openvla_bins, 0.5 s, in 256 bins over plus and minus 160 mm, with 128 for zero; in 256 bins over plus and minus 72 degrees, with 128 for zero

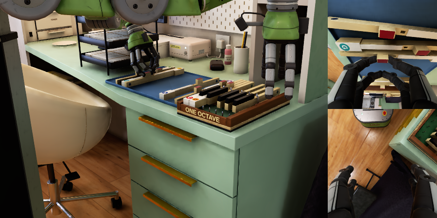R 238 -58 796, 3 94 35, 19 -35 92, 126, tips 18 -74 147, 18 74 147, -18 74 147, -18 -74 147. L -54 -142 1399, 33 95 -1, 75 -25 62, 19, tips 18 18 146, 18 -18 146, -18 -5 141, -18 5 141. Base. Camera 407, -3 -94 -35

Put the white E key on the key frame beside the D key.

128 128 128 128 128 128 255 128 128 128 128 128 128 128 128 128 128 128 128 139 82 99 128 112 123 9 129 129 129 128 127 128 128 127 129 128 129 129 128 128 128
